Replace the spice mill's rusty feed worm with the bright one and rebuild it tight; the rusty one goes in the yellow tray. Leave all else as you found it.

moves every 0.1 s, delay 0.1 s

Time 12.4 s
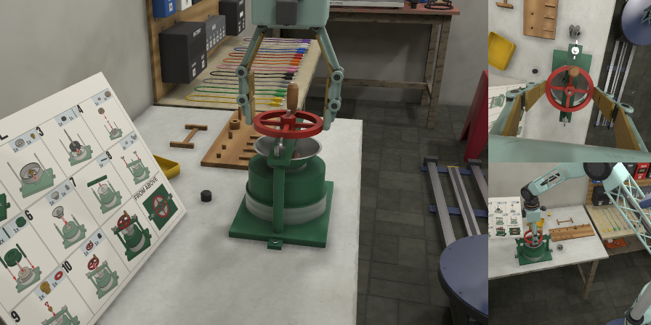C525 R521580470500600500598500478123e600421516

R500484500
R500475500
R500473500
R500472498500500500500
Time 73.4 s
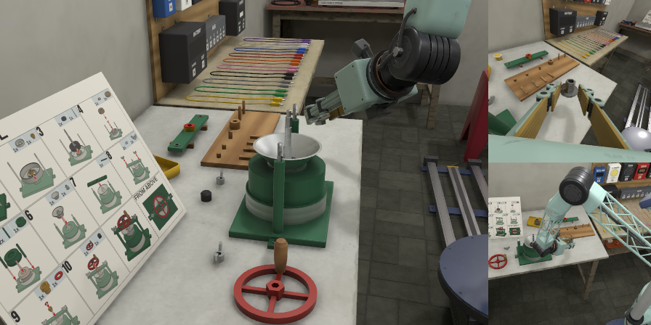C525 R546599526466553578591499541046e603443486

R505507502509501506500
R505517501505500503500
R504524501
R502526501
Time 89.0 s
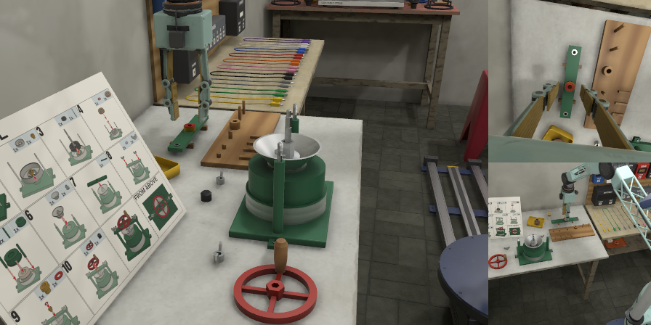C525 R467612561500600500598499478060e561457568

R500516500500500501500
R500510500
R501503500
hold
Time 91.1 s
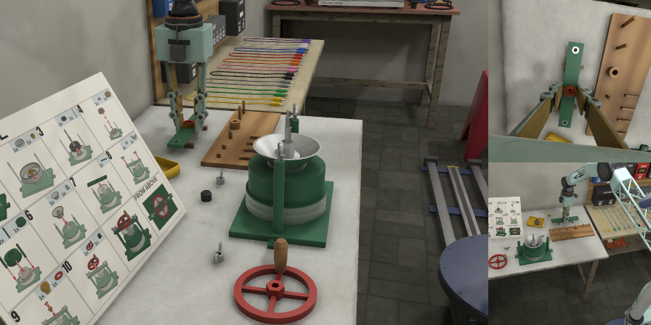C525 R467616561500600500598500478036e560459568

R501466499
R502464496
R510470484
R518474470
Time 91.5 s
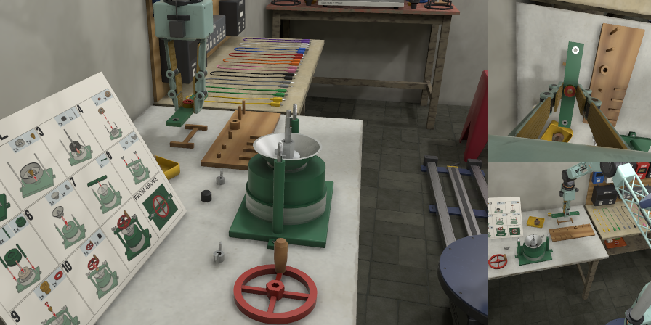C525 R468601560499600499598500478036e566448567

R525477459
R527478454
R528479454
R528480454
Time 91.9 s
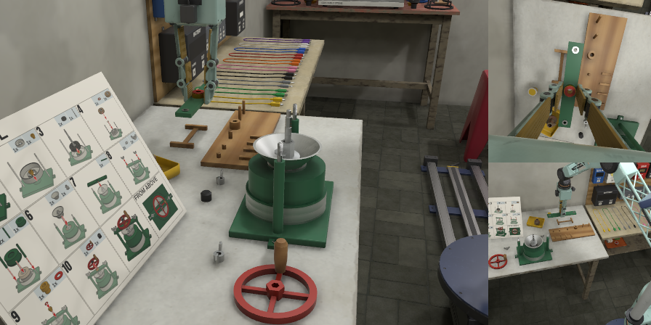C525 R476592545499600500598501478036e572438559

R528481454
R528478454
R527479454
R527479454
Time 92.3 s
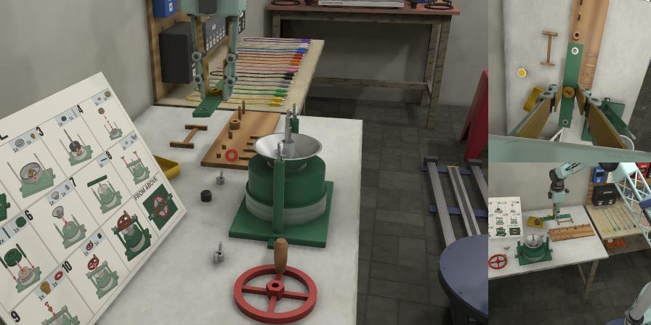C525 R488584526499600500598501478036e581429548

R528480454
R528480454
R527479454
R527480454
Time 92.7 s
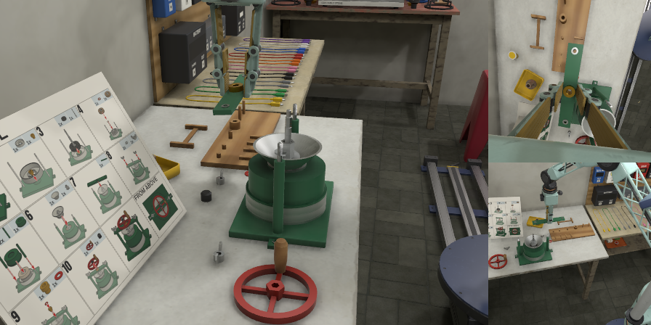C525 R499576507499600500598501478036e590421538

R527479454
R527480454
R527479454
R527481456
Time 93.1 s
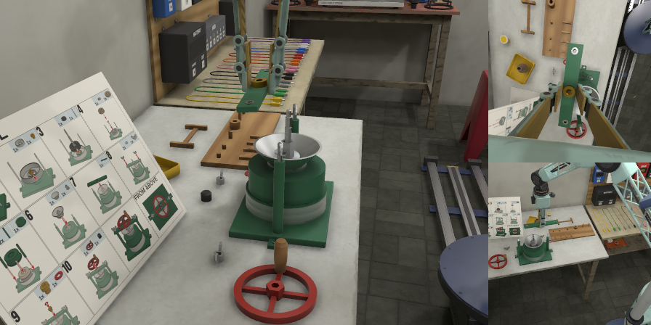C525 R510568488499600500598501478036e599416528

R523487462
R518495470
R510507483
R504514494
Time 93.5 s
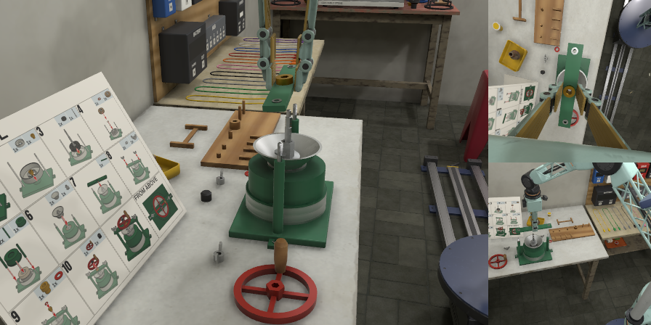C525 R520562472499600501598501478036e606413520

R500513500
R499507501
R500501500
hold
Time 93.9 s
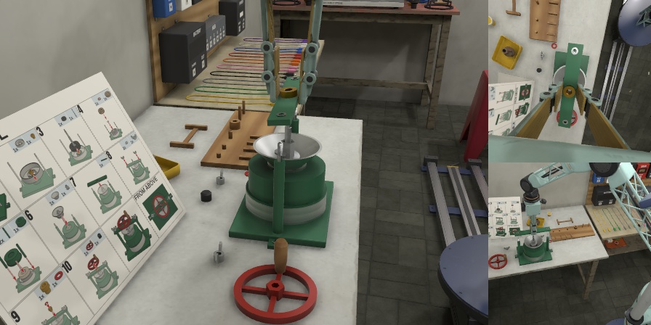C525 R521567470500600500598500478036e605415519

hold
hold
R500505502
R501512503
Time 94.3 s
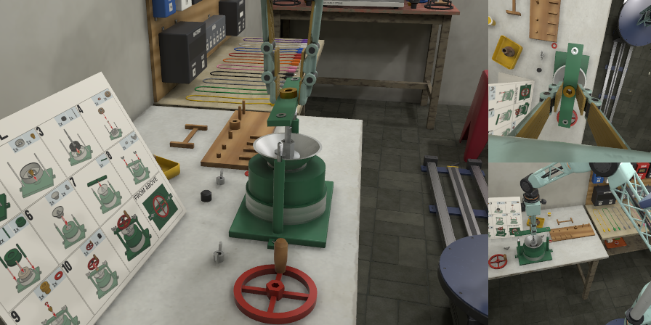C525 R521567470500600500598500478036e605415519

R500517502
R500518500
R500519500
R500519500
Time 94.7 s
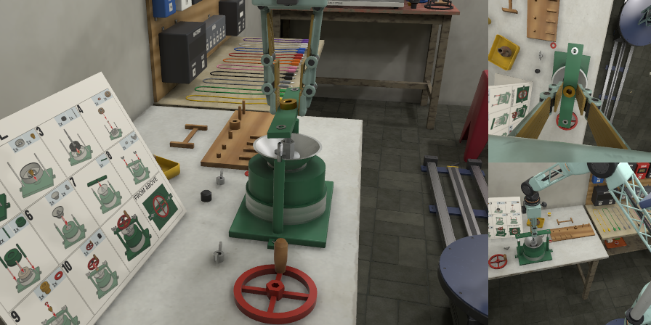C525 R521575471500600500598500478036e601419517

R500516500
R500514500
R500510500
R500505500
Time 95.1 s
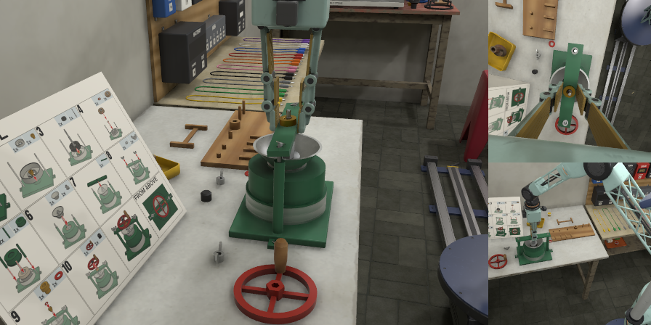C525 R521582471500600500598500478036e599422516

hold
hold
hold
R500501500
R500503500
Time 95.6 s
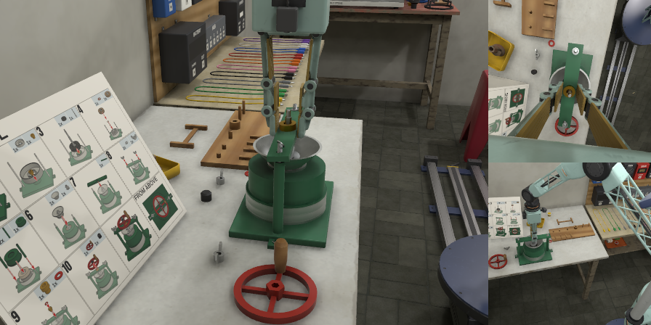C525 R521583471500600500598500478036e599422516

R500504500
R500503500
hold
R500502500500501500524
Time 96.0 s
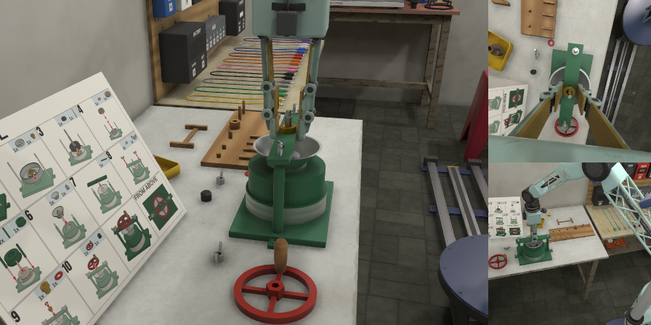C525 R521584471500600499598500478036e599423516

hold
R500501500501500500500
hold
hold
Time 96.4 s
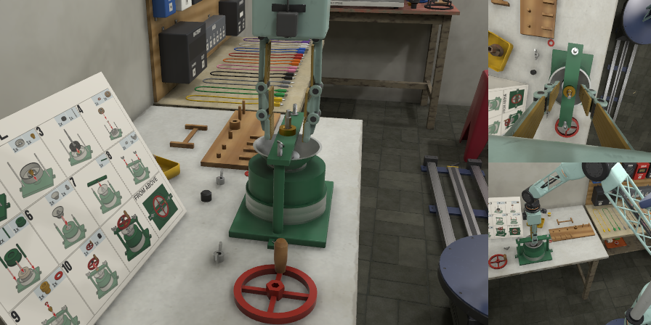C525 R521585470500600500598500478060e599423515

hold
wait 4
R500501500
hold
hold
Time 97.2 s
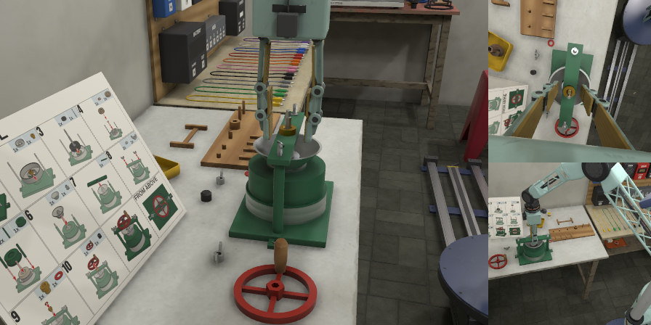C525 R521585471500600500598500478060e599423515

hold
R500490500
R500478500
R500466498
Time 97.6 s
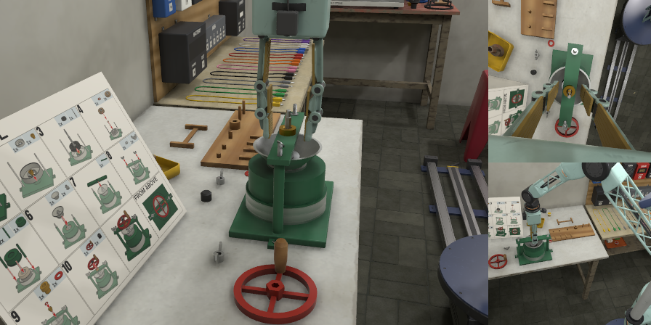C525 R521581470500600500598500478060e600421516

R500463497
R500472494499501500500
R500483492498504501474
R500494491496509502500
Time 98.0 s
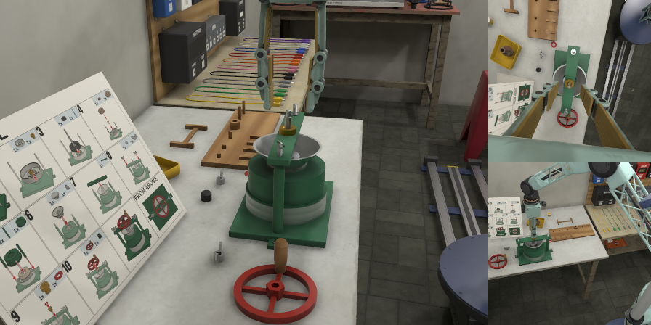C525 R521569469499600499597501477060e604416518

R500498490493513504500
R500499488491516505500
R500501485491517506500
R501503484491517506500
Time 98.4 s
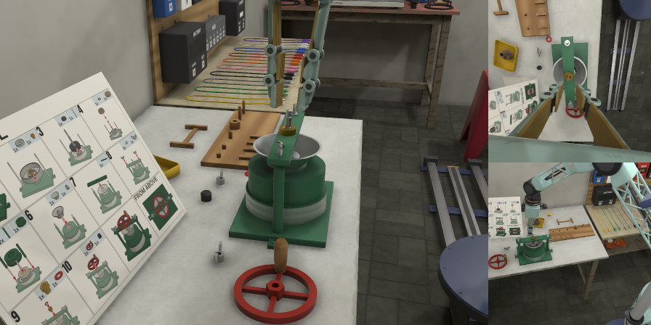C525 R521569464492599490591503458034e607412519

R501504483491517506500
R500503484490517506500
R500504483490517506500
R501504484491517506500
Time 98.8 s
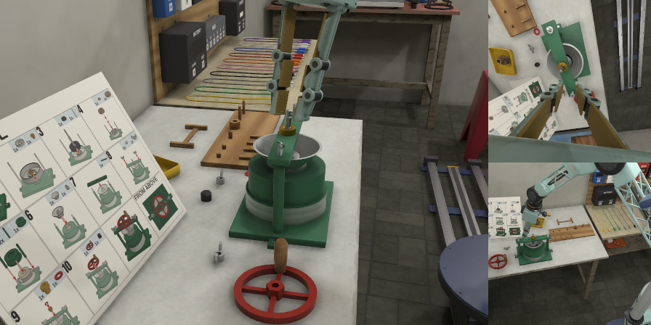C525 R521570457480596481577504436034e611409519

R501504484491516506500
R501503488493512504500
R500501493495508503500
R499501495497504502500
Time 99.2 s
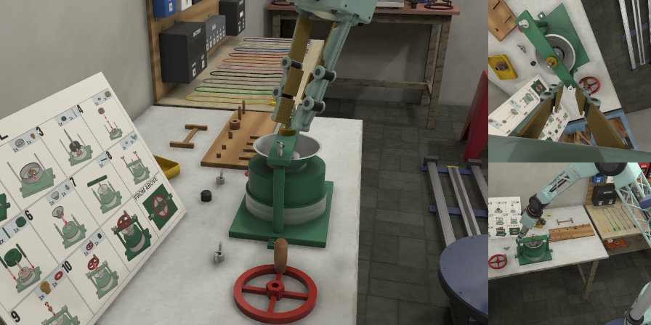C525 R521572451468592476561500421034e615408516

R500501497499502501500
hold
hold
hold
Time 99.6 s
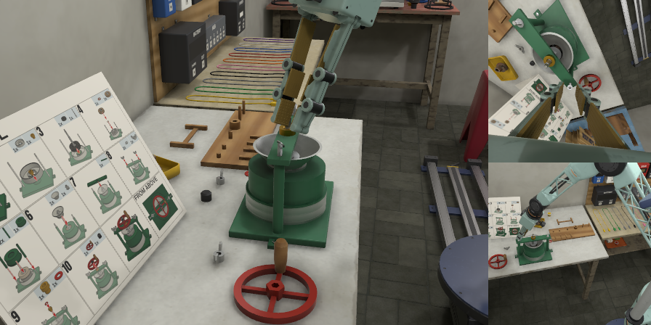C525 R521572450467591476560500420034e615408516

R498506498
R496513496
R494518495
R495516496
R496511497
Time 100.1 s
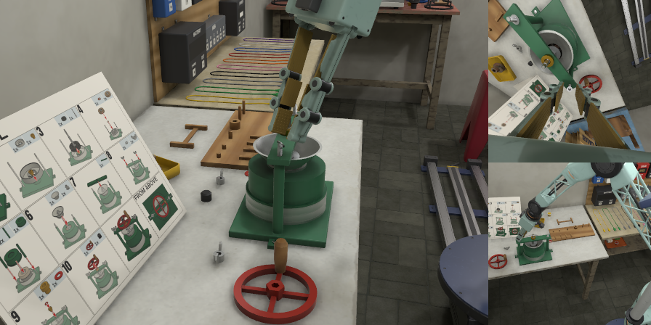C525 R520577449468592476560500420034e612411514

R498507498
R499503499
hold
R500500500500500500478
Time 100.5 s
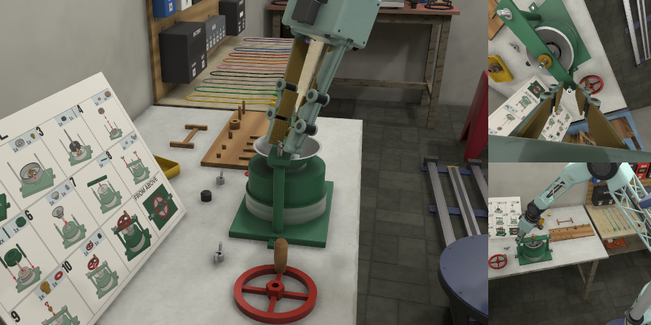C525 R518580448467591476560500420034e610414512

hold
hold
hold
hold
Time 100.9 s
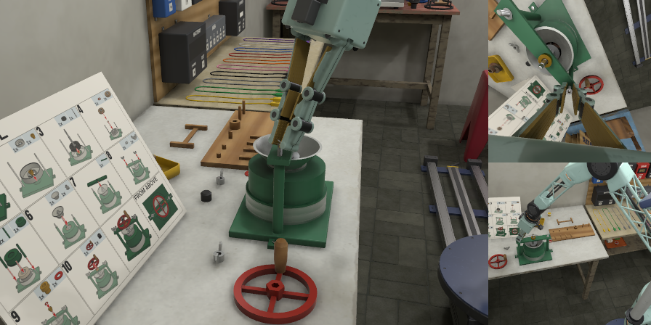C525 R519580448467591476560500420015e610414512

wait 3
R500498500
R500496500
R500494500
R500495500
R500495500501500498500
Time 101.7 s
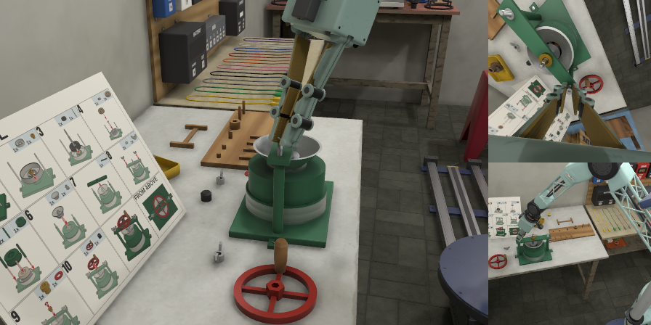C525 R518578448467591476560500420015e611413513

R500496500504500495500
R499497499507500491500
R498498498510500488500
R497499498512500486500
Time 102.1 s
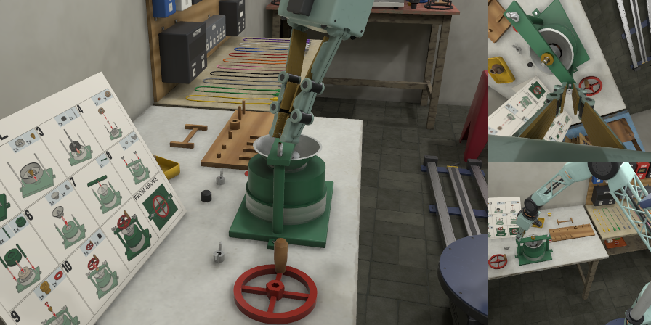C525 R519577448473594480560500420015e610414512

R497498498512500485500
R497499497513500485500
R497500498513500485500
R497501497513500485500
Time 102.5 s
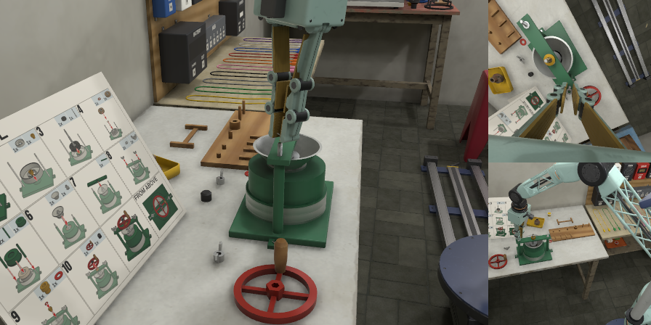C525 R517575447494600497560501420015e603425506

R496501498512500484500
R497501498512500485500
R497502498512500486500
R498502498511500487500
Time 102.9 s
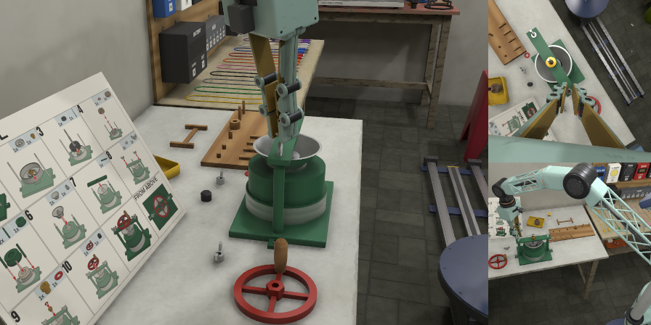C525 R516575446516598514560502420015e592446497

R498502498509500489500
R499502499508500491500
R499502499506500492500
R500504500504500495500
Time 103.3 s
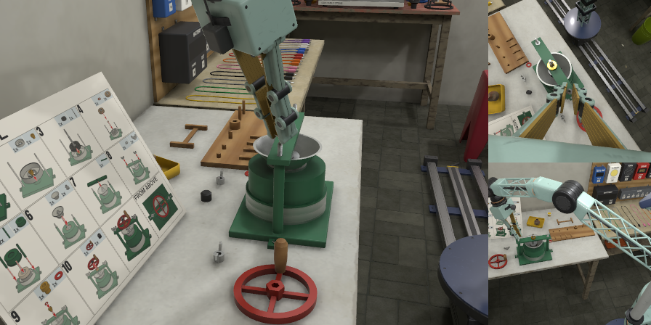C525 R515575446530592526561503421015e584470490

R500504501
R501502500501500499500
R500504500
hold
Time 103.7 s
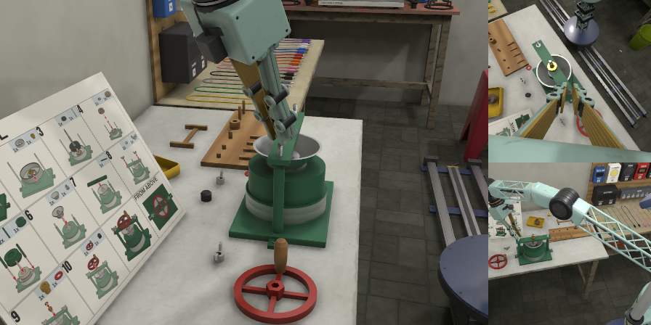C525 R515576446534589529561503421015e581480488

hold
R499500500
hold
hold
